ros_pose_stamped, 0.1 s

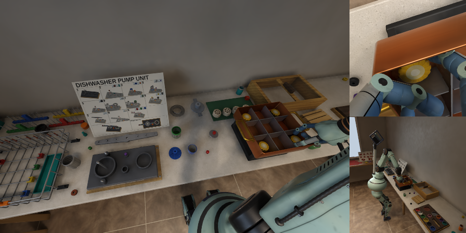R 190 -389 135, 14 15 -98, 69 69 21, 53, tips 0 28 103, 29 17 150, -36 21 152. Base. Head -10 55. Camera 44 197 674, 57 -10 -82, -17 -98 0
pose: {position: {x: 0.1904, y: -0.3885, z: 0.1353}, orientation: {x: 0.381, y: 0.919, z: 0.099, w: 0.037}}
gripper: {position: 0.0529}
thumb: {thumb_x: 0.0000, thumb_y: 0.0284, thumb_z: 0.1029}
index: {index_x: 0.0285, index_y: 0.0167, index_z: 0.1504}
middle: {middle_x: -0.0363, middle_y: 0.0208, middle_z: 0.1525}
base: {forward: 0.0000, left: 0.0000, turn_left: 0.000}
head: {pan: -0.175, tilt: 0.959}

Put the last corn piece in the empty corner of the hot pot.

pose: {position: {x: 0.1907, y: -0.3884, z: 0.1350}, orientation: {x: 0.381, y: 0.918, z: 0.098, w: 0.037}}
gripper: {position: 0.0538}
index: {index_x: 0.0286, index_y: 0.0157, index_z: 0.1504}
middle: {middle_x: -0.0378, middle_y: 0.0217, middle_z: 0.1525}
head: {pan: -0.173, tilt: 0.960}
